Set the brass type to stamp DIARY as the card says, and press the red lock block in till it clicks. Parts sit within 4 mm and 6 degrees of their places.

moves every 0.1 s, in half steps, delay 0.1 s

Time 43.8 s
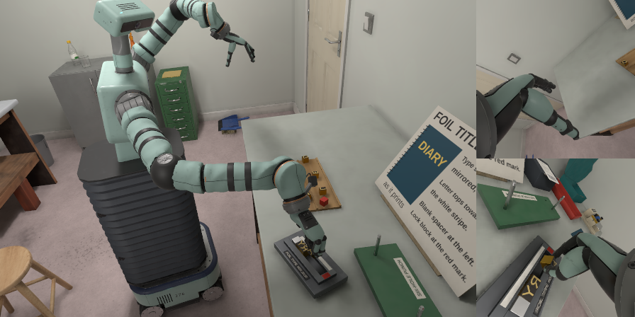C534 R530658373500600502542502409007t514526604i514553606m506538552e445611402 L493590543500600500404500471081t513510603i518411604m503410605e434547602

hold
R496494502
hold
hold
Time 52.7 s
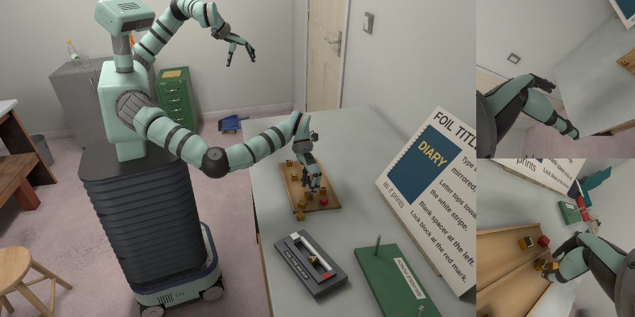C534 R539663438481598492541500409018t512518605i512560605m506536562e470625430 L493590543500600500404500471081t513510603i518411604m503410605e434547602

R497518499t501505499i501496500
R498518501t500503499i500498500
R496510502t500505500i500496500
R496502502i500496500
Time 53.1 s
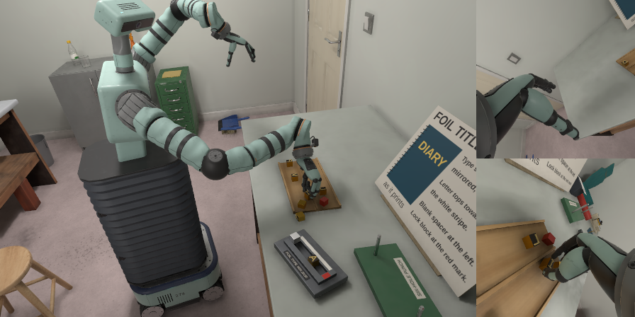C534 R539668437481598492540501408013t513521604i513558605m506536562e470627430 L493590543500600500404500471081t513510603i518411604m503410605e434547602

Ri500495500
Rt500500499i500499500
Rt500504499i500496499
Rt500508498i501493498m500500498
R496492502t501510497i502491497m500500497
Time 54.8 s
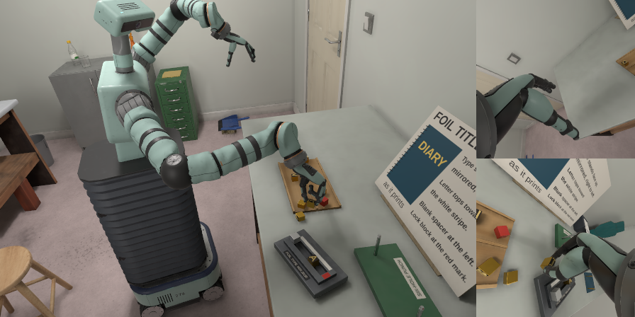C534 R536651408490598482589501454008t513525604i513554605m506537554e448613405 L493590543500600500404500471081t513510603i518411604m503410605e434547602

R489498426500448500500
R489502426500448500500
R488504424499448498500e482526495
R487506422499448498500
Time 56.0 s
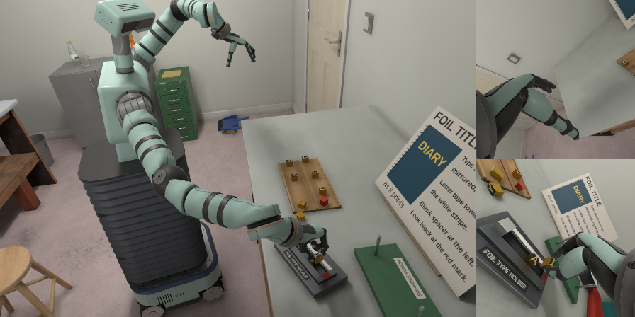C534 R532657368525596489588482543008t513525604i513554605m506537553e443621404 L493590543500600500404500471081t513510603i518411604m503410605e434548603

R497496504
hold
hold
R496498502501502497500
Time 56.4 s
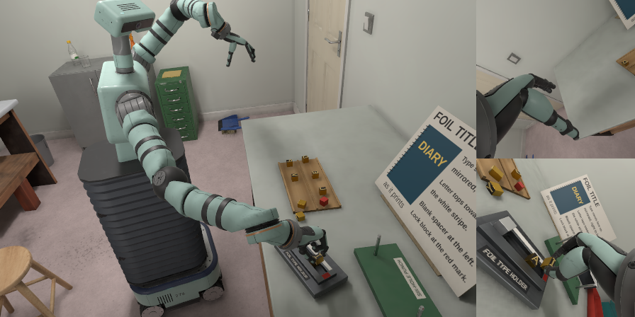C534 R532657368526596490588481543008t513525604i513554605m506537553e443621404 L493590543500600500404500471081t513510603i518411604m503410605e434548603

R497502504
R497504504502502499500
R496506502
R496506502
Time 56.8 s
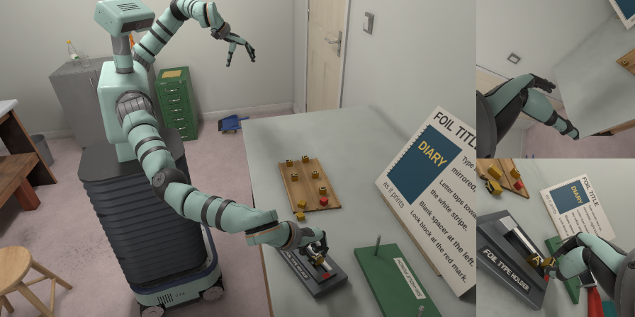C534 R532659368527596491588479542008t513525604i513554605m506537553e443622404 L493590543500600500404500471081t513510603i518411604m503410605e434548602

R497506504
R497506504
R494504501
R491502500498500501500
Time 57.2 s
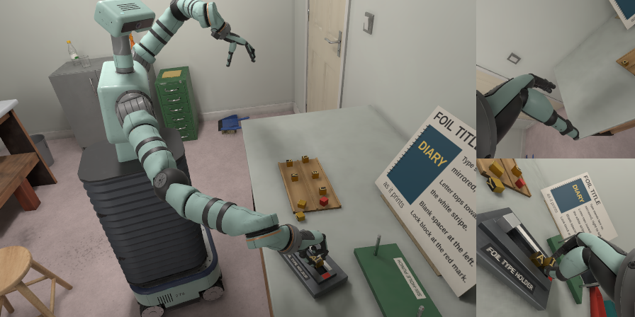C534 R532661368527596491588479542008t513525604i513554605m506537553e444623405 L493590543500600500404500471081t513510603i518411604m503410605e434548602

R493500503495500509500
R498500505492500520500
R500500509490500520500
R496498511493500512500
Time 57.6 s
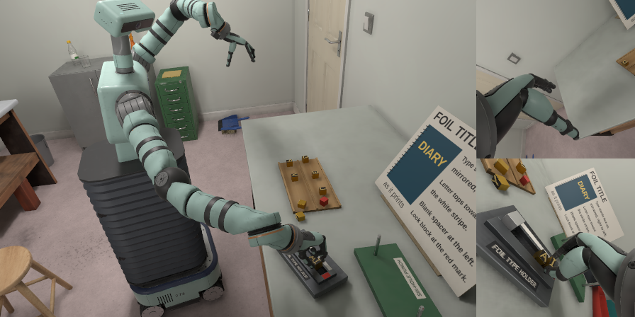C534 R532663368519597488590488543008t513525604i513554606m506537553e445622405 L493590543500600500404500471081t513510603i518411604m503410605e434548602

R494498510496500506500
R492498511
R491498513499500503500
R492498515
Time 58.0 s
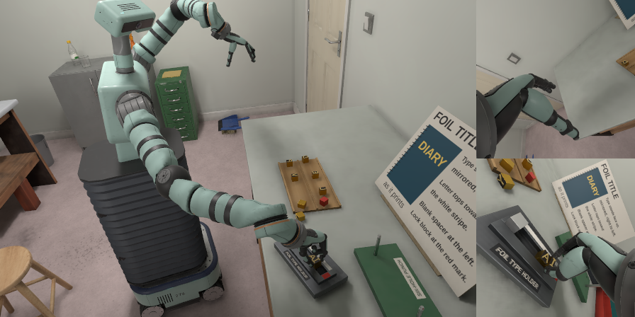C534 R531663370513598484590495543008t512525604i513554606m506537553e445621405 L493590543500600500404500471081t513510603i518411604m503410605e434548602

R493498512499500503500
R493498512499500503500
R493498512499500503500
R494496512t501507498i502491497
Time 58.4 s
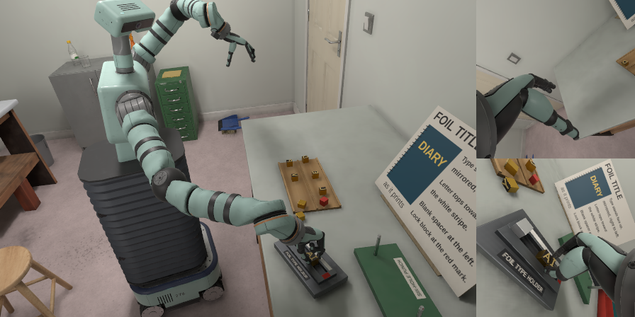C534 R530664372511598483590498543008t512525604i513554606m506537553e442622404 L493590543500600500404500471081t513510603i518411604m503410605e434548602

R496496506
hold
hold
hold
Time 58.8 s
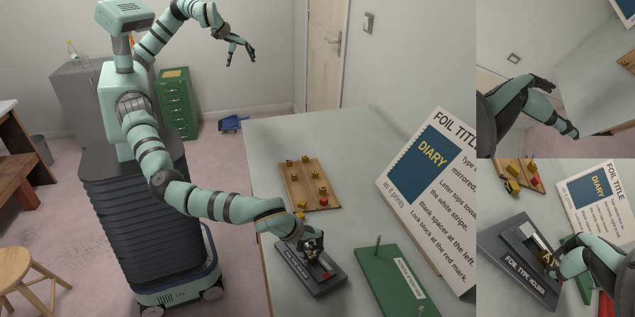C534 R530664374510598483590498543008t512525604i513554605m506537553e442622403 L493590543500600500404500471081t513510603i518411604m503410605e434548602

Rt500504499i500496499
Rt501500500i500501500
Rt500499500i500501500
Rt500498500i500501500
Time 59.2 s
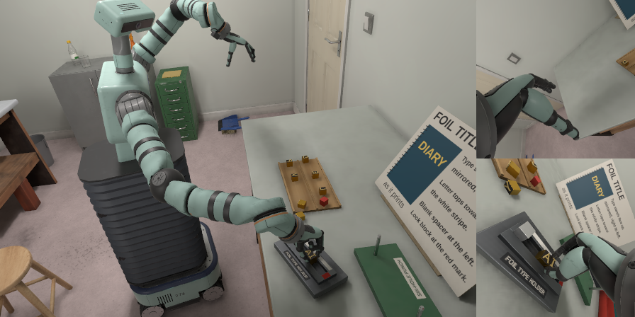C534 R530664374510598483590498543009t512524604i513554605m506537553e442622403 L493590543500600500404500471081t513510603i518411604m503410605e434548602

Rt500497500i500502500
Rt500496500i500503500
Rt500496500i500503500
Rt500496500
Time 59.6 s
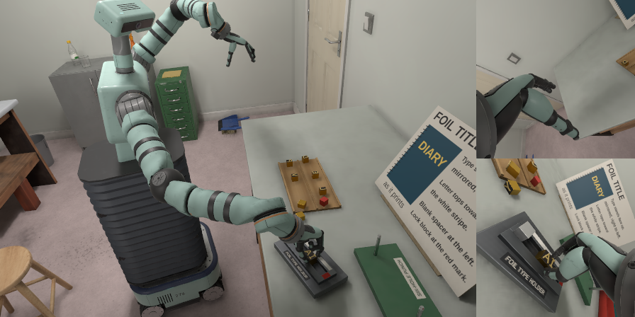C534 R530664374510598483590498543013t512522604i513557605m506537553e442622403 L493590543500600500404500471081t513510603i518411604m503410605e434548602

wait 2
Rt501498500
hold
Rt501499500
R496494502
R496484502
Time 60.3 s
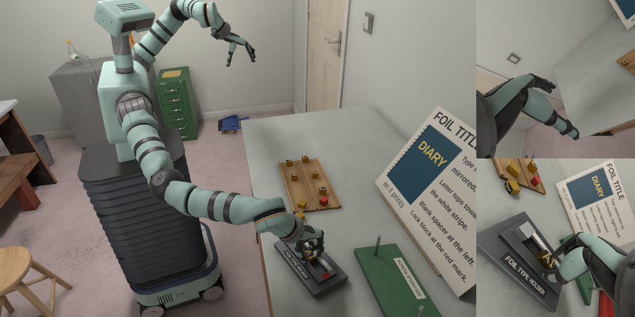C534 R530664374510598483590498543018t512518604i513559605m506537553e442622403 L493590543500600500404500471081t513510603i518411604m503410605e434548602

R497468504i500501500m500499502
R500456524497500499500m500500505
R503452558496502500500t500501500i500501500m500499506
R507460585496504500500m499499506
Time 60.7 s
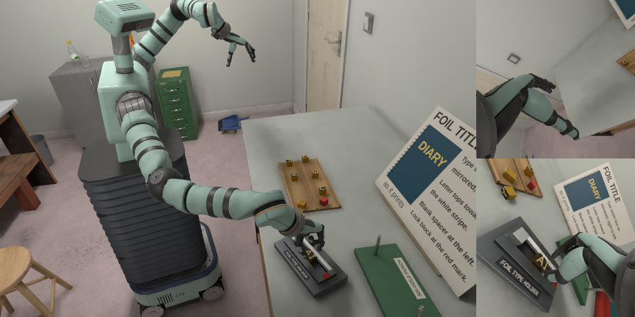C534 R531659376510598482590498543018t513518604i513559605m506537555e440620402 L493590543500600500404500471081t513510603i518411604m503410605e434548602

R509472602496506497500m499500504
R509482608496506497500i500501500m500500503
R510486610496504497500
R512486609496504497500
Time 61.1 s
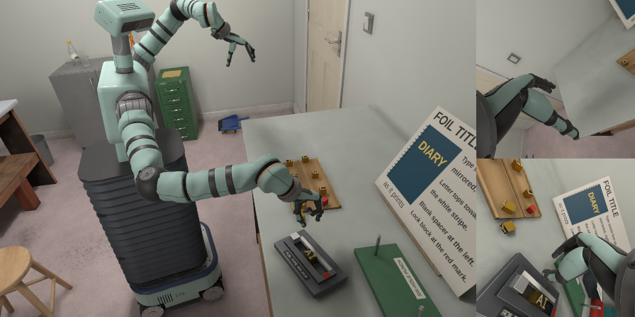C534 R533653396510597477592499539017t513518604i513560605m505536561e435616399 L493590543500600500404500471081t513510603i518411604m503410605e434548602

R512488609496504497500
R510490610496504497500
R510492610496506497500
R512494609496506500500
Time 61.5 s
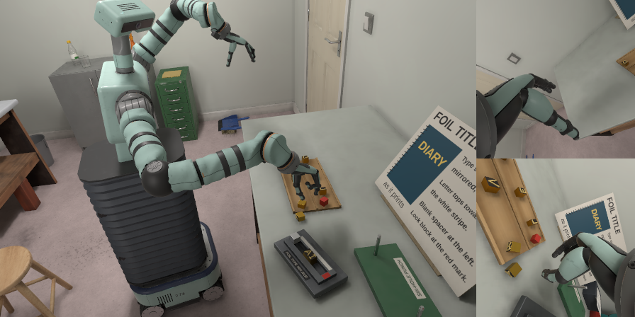C534 R536651420511596473593499536017t513518604i513561605m506536562e440614401 L493590543500600500404500471081t513510603i518411604m503410605e434548602

R512496609496504500500e556530540
R512498609496504497500
R511502608496504497500
R509504608495504498500
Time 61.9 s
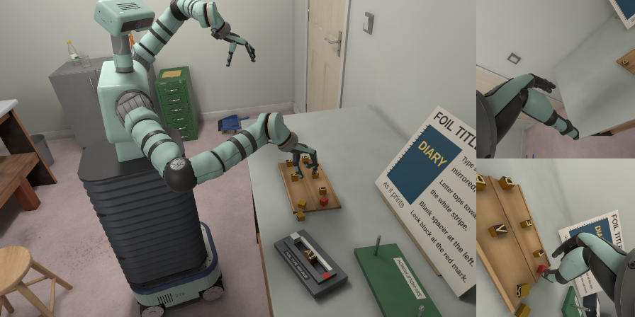C534 R540651444511594469595500531017t513518604i513561605m506536562e452618409 L493590543500600500404500471081t513510603i518411604m503410605e434547602

R511504608495504498500
R511508608495506498500
R511510608495506498500
R511516603495504498500
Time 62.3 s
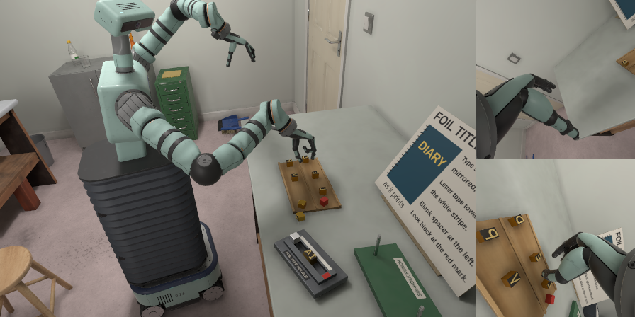C534 R543653468510593464596500527017t513518604i513561605m506536562e466626424 L493590543500600500404500471081t513510603i518411604m503410605e434547602

R509524593495504498500
R504530569
R500534538499500498500
R498526514
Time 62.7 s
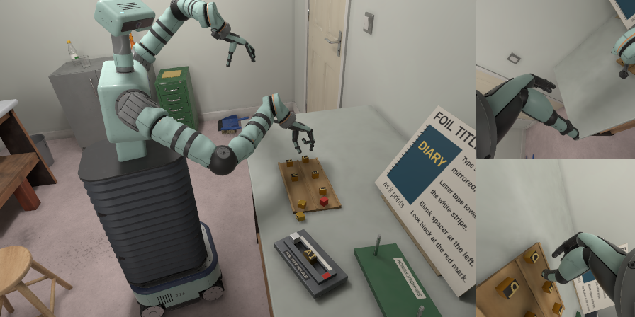C534 R545659488509591460597501524017t513518604i513561605m506536562e474631441 L493590543500600500404500471081t513510603i518411604m503410605e434547602

R497510504
hold
R498496501
hold
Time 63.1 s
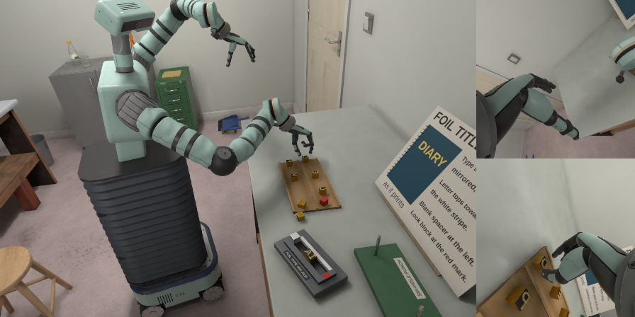C534 R545663489510591460597500524017t513518604i513561605m506536562e474633442 L493590542500600500404500471081t513510603i518411604m503410605e434547602

R498502501
R497512499500502500500t500499500
R497516499t500501500i500498500
R498516501t500505499i500494499m500500499
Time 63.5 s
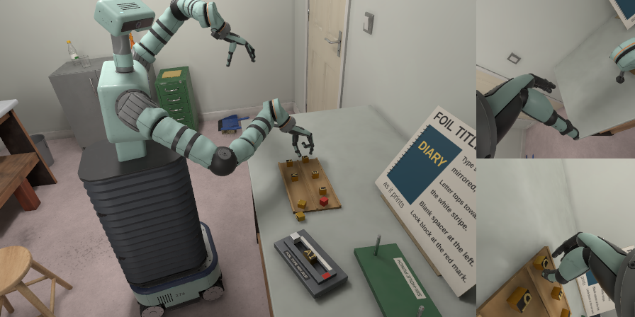C534 R546665489510591460597500524018t513518604i513561605m506536562e473634442 L493590543500600500404500471081t513510603i518411604m503410605e434547602

R498512501t500504500i500495500m500500501
R498506501i500496500
Rt500502501i500497501
Rt500502500i500496500
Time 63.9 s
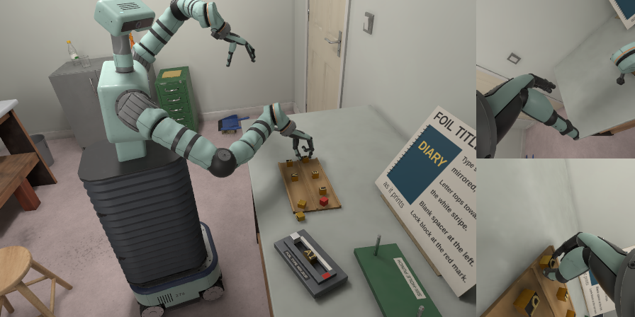C534 R546668489509591460597500523011t513522604i513556605m506536562e473635443 L493590543500600500404500471081t513510603i518411604m503410605e434547602

Rt500503500
Rt500502500i500499499
Rt500503500i500495499m500500499
R496486502t500507498i501491497m500500498
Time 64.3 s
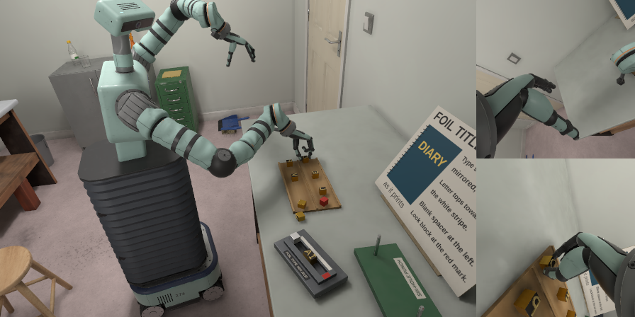C534 R546668489509591460597500523010t513523605i513554605m506536563e473635443 L493590543500600500404500471081t513510603i518411604m503410605e434547602

R496470502t500510497i501489497m500500497
R497450488m500500497
R493436468500498500500m500500497
R490440441500496500500m500500497
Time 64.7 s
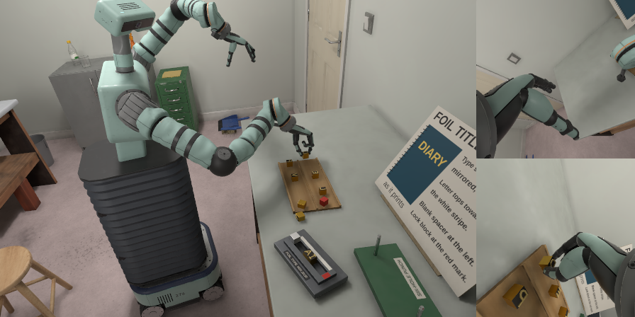C534 R546661487510591461597500524008t513524604i513553605m506536560e473633442 L493590543500600500404500471081t513510603i518411604m503410605e434547602

R486458416500496500500t501508498
R487472402500496500500m500500497
R486480400500496500500
R486486400498494501500t500509498m500500497
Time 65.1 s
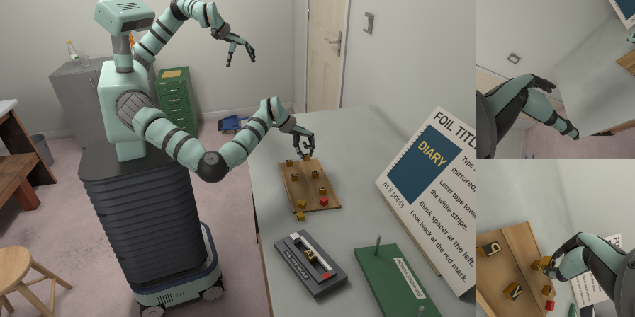C534 R543653468511591461596500527008t513524604i513552605m506536556e468627427 L493590542500600500404500471081t513510603i518411604m503410605e434547602

R486486400498494501500
R486488400500496500500
R486490400500496500500i501491498m500501499
R485492399498496501500
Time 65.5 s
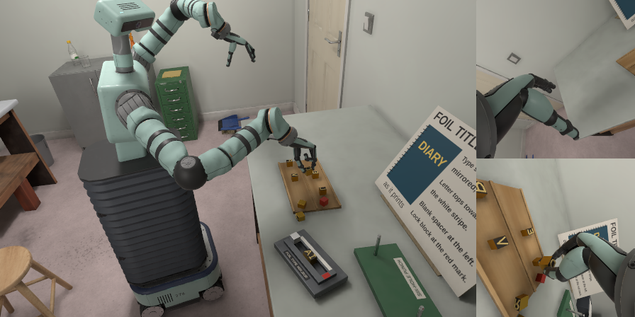C534 R541651445513591462595500531008t513523604i513552605m506536554e456620412 L493590543500600500404500471081t513510603i518411604m503410605e434547602

R485494399498496501500
R485494399500494500500
R485496399500494500500
R486500400
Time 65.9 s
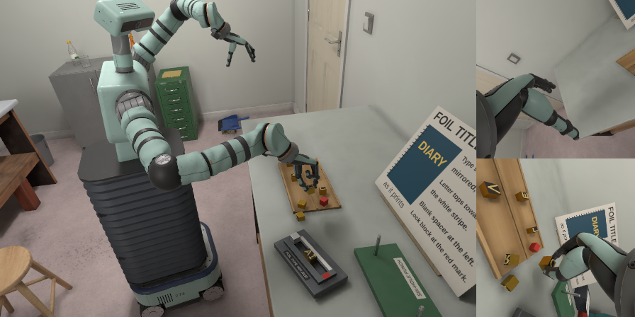C534 R538651422514591462593500536009t513524604i513553606m506537553e444611402 L493590543500600500404500471081t513510603i518411604m503410605e434547602

R486502400497496499500
R486502400497494499500
R485502399500496500500e479510492
R485504399500496500500e488524497
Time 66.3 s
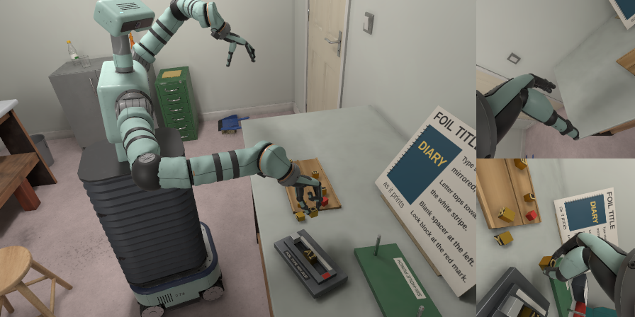C534 R536652400516591463592500539009t513524604i513553606m506537553e436607398 L493590543500600500404500471081t513510603i518411604m503410605e434547602

R486504400498494501500
R484502401497494499500
R484498401498496496500
R486502425504498489500
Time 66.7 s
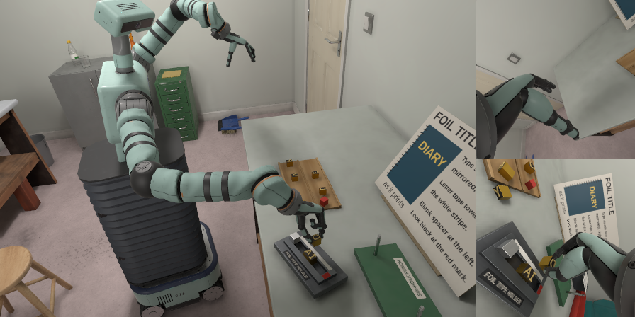C534 R533653377518591464590499543009t513524604i513553606m506537553e434612398 L493590543500600500404500471081t513510603i518411604m503410605e434548602

R492512464508498480500
R493516490508498479500
R495512498506500484500
R496504502504502489500
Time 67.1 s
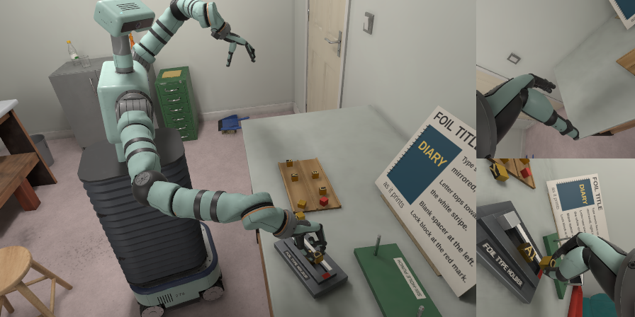C534 R532657369530590470589485544009t513524604i513553606m506537553e432619399 L493590543500600500404500471081t513510603i518411604m503410605e434548603

hold
R496496502
hold
hold
R497498504504498498500
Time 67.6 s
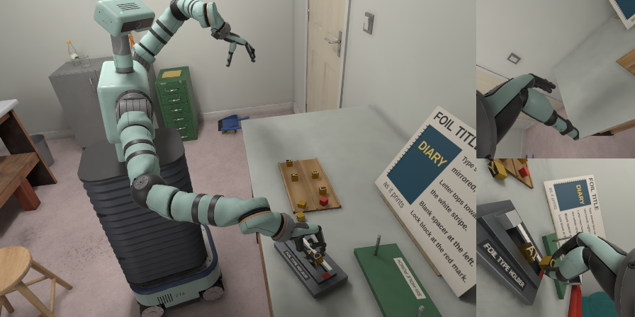C534 R532657369533590471588481543009t513524604i513553606m506537553e431622399 L493590543500600500404500471081t513510603i518411604m503410605e434548602

R498500505507498497500
R499504507506498499500
R498506505
R496506502
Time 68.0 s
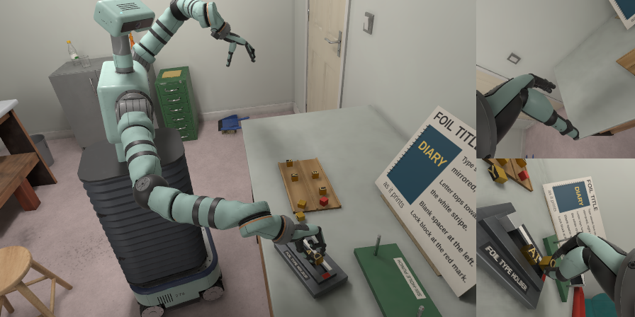C534 R532659370534591475588479543009t513524604i513553606m506537553e432623400 L493590543500600500404500471081t513510603i518411604m503410605e434548602

R496506502
R496506502
R496506502
R494502501
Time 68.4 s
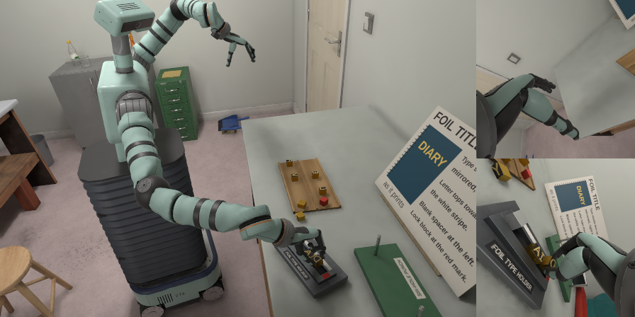C534 R532661369534591475588479543009t513524604i513553606m506537553e432625400 L493590543500600500404500471081t513510603i518411604m503410605e434548602

R491500500499500503500
R495500503494500512500
R501502506490500520500
R503502507490500520500
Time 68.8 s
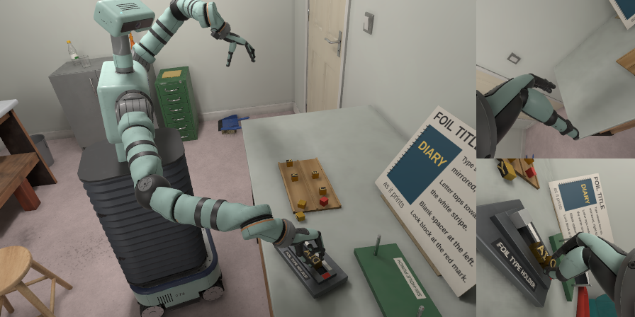C534 R532663370529592472589486544008t513524604i513553606m506537553e433624400 L493590543500600500404500471081t513510603i518411604m503410605e434548602

R501504506492500515500
R501502506494500510500
hold
hold
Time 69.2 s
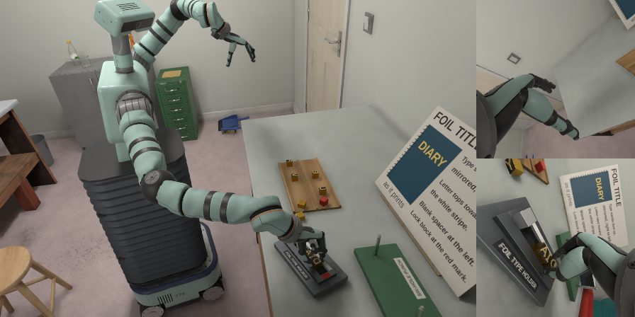C534 R532664370519592467590498544009t512524604i513553606m506537553e437620401 L493590543500600500404500471081t513510603i518411604m503410605e434548602

R496496502
hold
Rt501505499i501494498
Rt500501500i500499500
R496498502t500499500i500501500
Rt500498500i500501500
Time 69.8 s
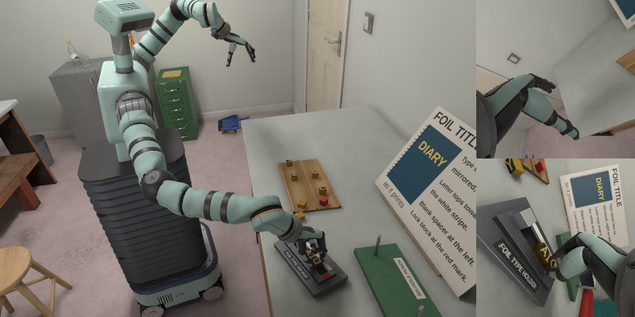C534 R532664370519592467590498545009t512524604i513553606m506537553e437620401 L493590543500600500404500471081t513510603i518411604m503410605e434548602

Rt500498500i500502500
Rt501497500i500503500
Rt501494500i500507499m500500502
Rt501493500i500508499
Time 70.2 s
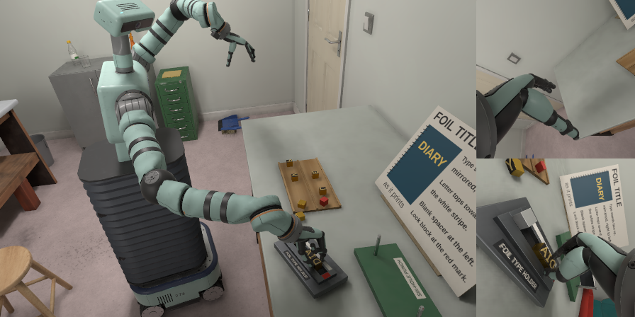C534 R532664370519592467590498545012t511522604i513555606m506537553e437620401 L493590543500600500404500471081t513510603i518411604m503410605e434548602

Rt501493500i500505499m500499506
Rt502494500i500501500m499499506
Ri500498500m499500506
R498496501t503496501
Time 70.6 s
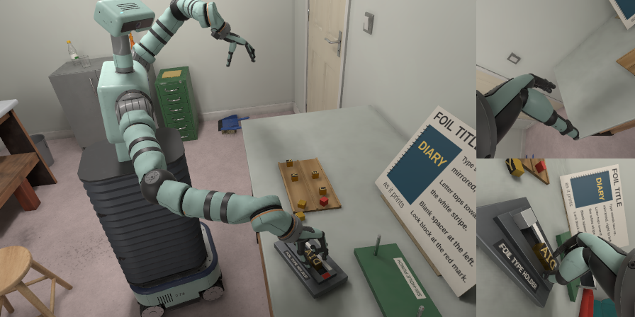C534 R532664370519592467589498545020t511516604i513562605m506536559e437621401 L493590543500600500404500471081t513510603i518411604m503410605e434548602

Rt503497501
R496496502t502498501m500500501
R496492502t502499500
R496480502t502500500
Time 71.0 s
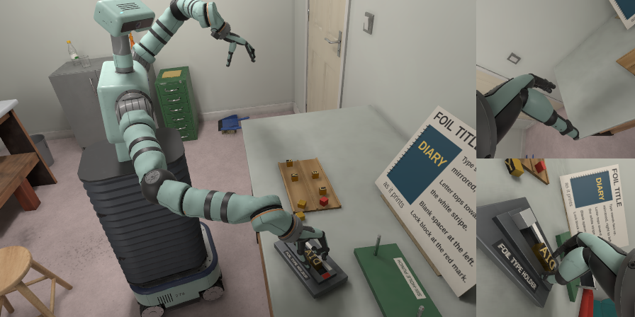C534 R532664370519592467589498545022t512514604i513561605m505537562e437620401 L493590543500600500404500471081t513510603i518411604m503410605e434548602

R496464502t500501500i500501500
R496442502t499505500i500497500m500500499
R496424502t499502500i500500501m500500501
R496414502t499502500i500499500m500500501
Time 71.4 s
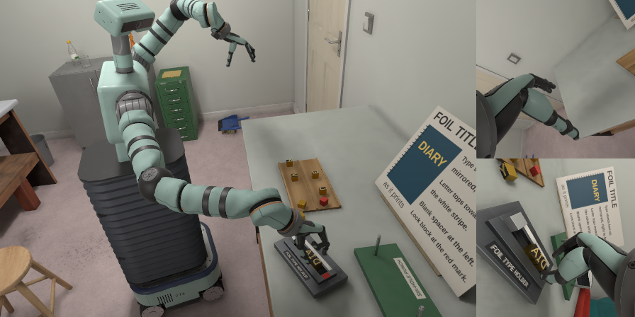C534 R532657370519592467590498545021t514515605i513561605m505536562e436617399 L493590543500600500404500471081t513510603i518411604m503410605e434548602

R496412502t499502500i500501500m500500501
R496420502
R496434502
R496448502
